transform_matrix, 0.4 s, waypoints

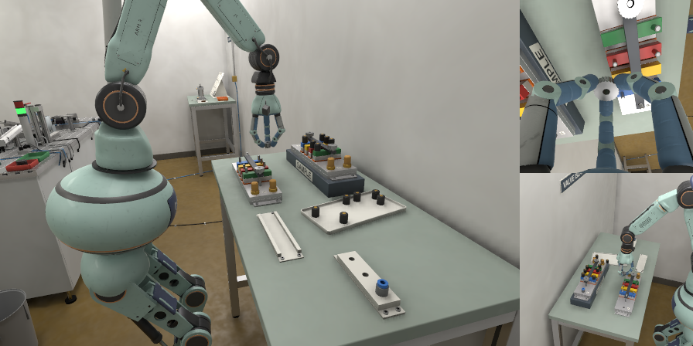R 371 26 138, 1 -1 -100, -71 71 -1, 23, tips 0 -19 146, 16 9 146, -17 10 146. Base. Camera 125 -886 390, 22 91 -35, 97 -25 -4
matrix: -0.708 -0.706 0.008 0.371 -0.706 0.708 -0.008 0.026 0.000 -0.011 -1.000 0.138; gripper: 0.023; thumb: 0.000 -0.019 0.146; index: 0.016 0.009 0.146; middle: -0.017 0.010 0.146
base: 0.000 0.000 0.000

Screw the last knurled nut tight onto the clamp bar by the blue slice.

matrix: -0.009 -1.000 0.006 0.332 -1.000 0.009 0.004 0.115 -0.004 -0.005 -1.000 0.123; gripper: 0.008; thumb: 0.000 -0.007 0.141; index: 0.000 0.000 0.138; middle: -0.001 0.001 0.138
